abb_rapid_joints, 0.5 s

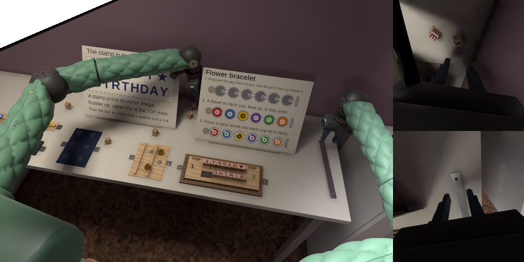R joints 98 65 -104 76 95 -84 3, 841 -666 866, 0 0 -100, 12 -99 0, 36. L joints 91 15 -90 74 -90 78 -29, 926 -103 895, 12 -17 -98, 99 4 11, 36. Torso joints 548. Camera 58 -281 1724, 62 13 -78, 24 -97 3
T_ROB_R: MoveAbsJ [98.3,64.7,-103.6,75.8,94.7,-84.2,3.4], vmax, fine, tool0;
T_ROB_R: g_MoveTo 35.8;
T_ROB_L: MoveAbsJ [90.9,15.2,-90.2,74.4,-90.4,77.7,-28.7], vmax, fine, tool0;
T_ROB_L: g_MoveTo 35.8;
Set_torso [547.8];

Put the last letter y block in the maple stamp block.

T_ROB_L: MoveAbsJ [90.5,16.2,-92.7,78.0,-97.9,72.5,-21.0], vmax, fine, tool0;
